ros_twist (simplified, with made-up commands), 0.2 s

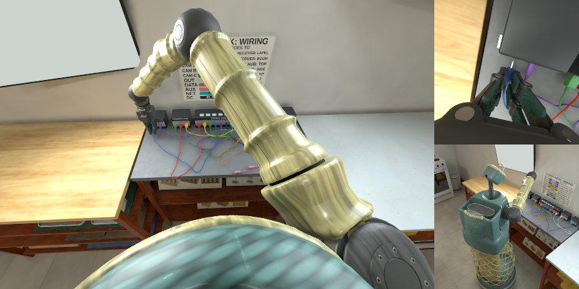R 897 20 47, 1 0 -100, -36 -93 0, 11. Base. Head -24 49. Camera 122 -32 703, 60 -27 -75, -40 -92 0

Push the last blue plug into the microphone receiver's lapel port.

twist: {linear: {x: 0.018, y: -0.008, z: 0.000}, angular: {x: 0.00, y: 0.00, z: 0.00}}
gripper: {position: 0.000}
cmd_vel: {linear: {x: 0.000, y: 0.000}, angular: {z: 0.00}}
head: {pan: 0.00, tilt: 0.00}
